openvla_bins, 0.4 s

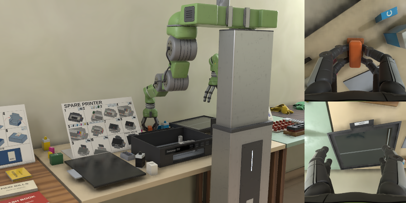R 414 -16 2159, 0 99 17, -83 10 -56, 126, tips 18 -74 147, 18 74 147, -18 74 147, -18 -74 147. L -15 178 2093, -1 94 33, 100 -1 7, 21, tips 19 18 145, 18 -18 145, -18 -18 145, -18 18 145. Base. Camera 567, 0 -99 -17

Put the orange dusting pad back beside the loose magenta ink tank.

128 128 128 128 128 128 255 128 128 128 128 128 128 128 128 128 128 128 128 128 128 129 128 128 128 55 128 158 144 128 87 157 128 87 156 128 168 154 128 128 128
